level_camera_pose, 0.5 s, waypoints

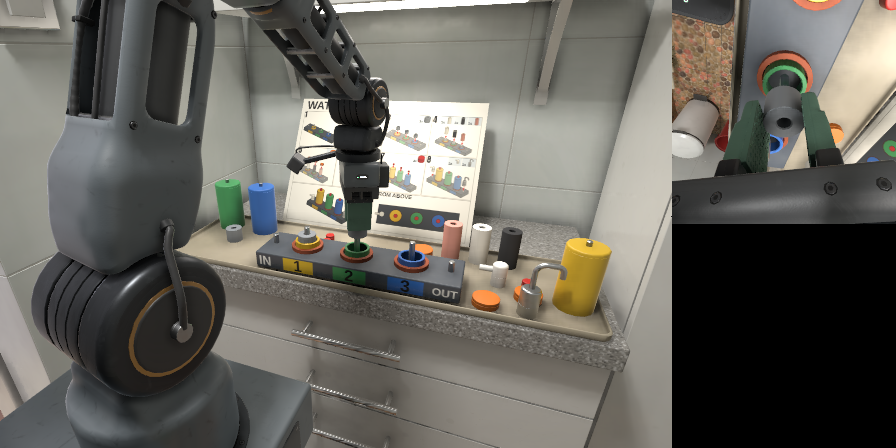R 32 254 599, 0 100 0, -7 0 100, 30. Camera 364, -1 40 91, 100 2 0
R508564400500600500493500600030

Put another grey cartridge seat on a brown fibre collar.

R508570400500600500492500600028
